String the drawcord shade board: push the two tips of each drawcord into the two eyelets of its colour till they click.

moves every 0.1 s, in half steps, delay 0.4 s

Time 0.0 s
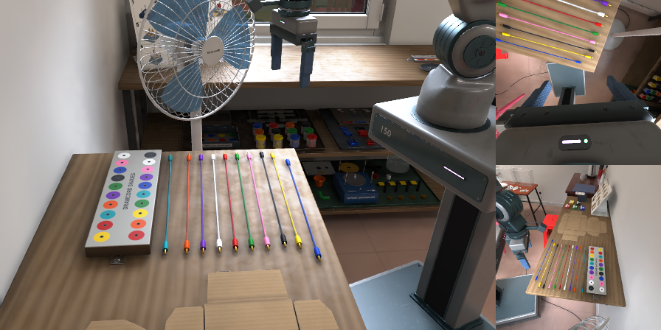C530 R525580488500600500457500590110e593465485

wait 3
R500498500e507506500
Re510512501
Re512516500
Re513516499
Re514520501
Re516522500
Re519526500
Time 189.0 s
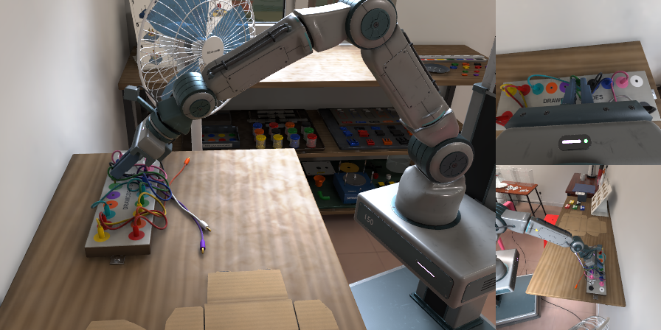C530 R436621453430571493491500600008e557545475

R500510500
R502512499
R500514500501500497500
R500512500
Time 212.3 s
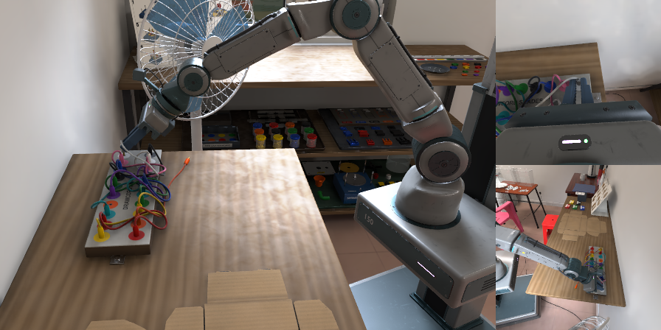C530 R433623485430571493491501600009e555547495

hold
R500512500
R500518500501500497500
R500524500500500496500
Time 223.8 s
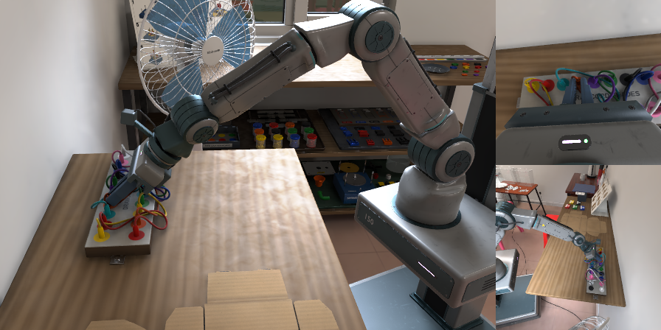C530 R438626436430571492490501600009e555548465

hold
hold
R500496500501500502510
hold
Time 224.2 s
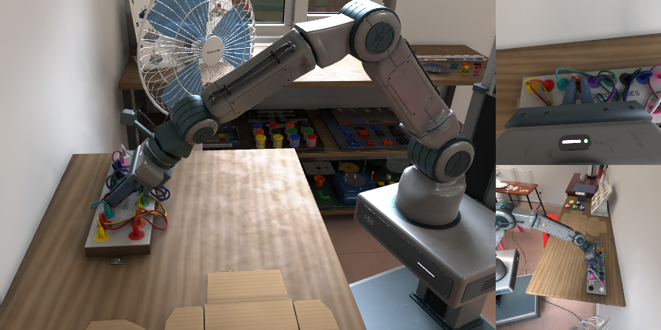C530 R438626436430571493491500600009e556548464

hold
hold
R502498499
R507492500
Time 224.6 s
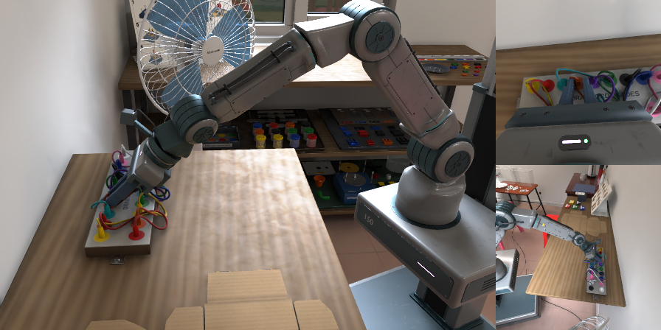C530 R438625436429571493490500600019e556548464

R513484502499500498500
R520476502500500496500
R528466504501500490500
R538454505501500483500e520478537
R546444507503500477500e521478539
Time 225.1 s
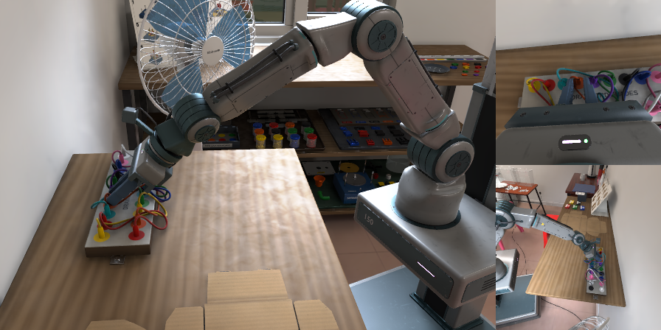C530 R439624436429570493490500600019e557547464

R549438508502500476500
R550440502503500475531
R547444504503500475500
R543450504503500475500
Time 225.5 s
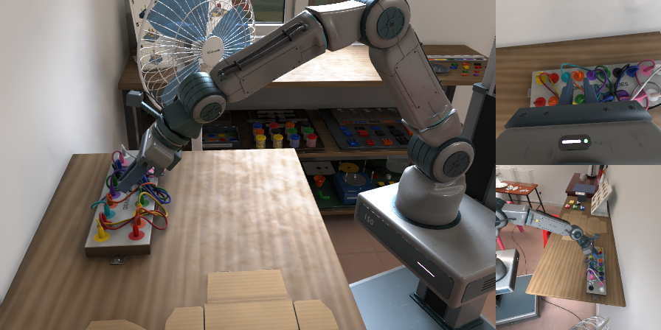C530 R445616437436576493491501600019e560543469

R540452504502500476500
R533460504502500480500
R523472503502500487500
R514484503502500492500
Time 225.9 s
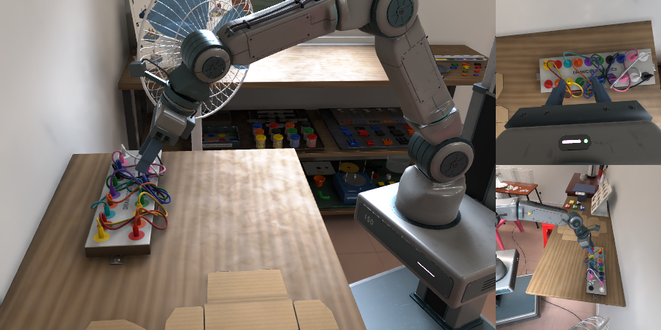C530 R455604438450587495490500600050e565540473

hold
hold
R500502500
hold
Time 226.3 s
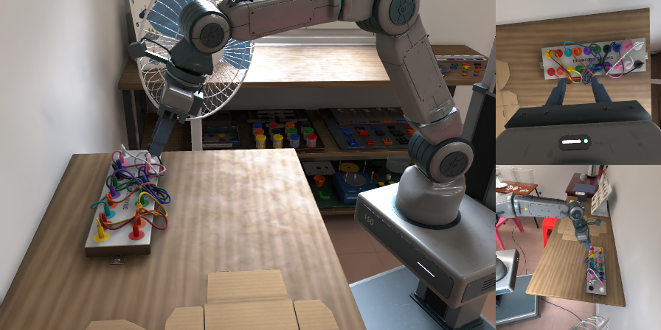C530 R461597438461592496490500600050e566539474

hold
hold
hold
hold
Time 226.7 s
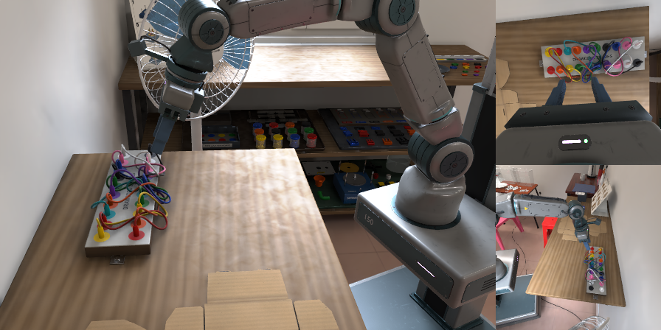C530 R462596439462593496490500600050e566539474

hold
hold
hold
hold
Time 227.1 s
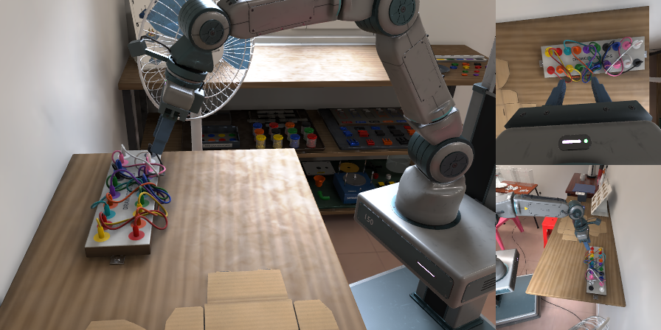C530 R462596439462593496490500600050e566539474

done
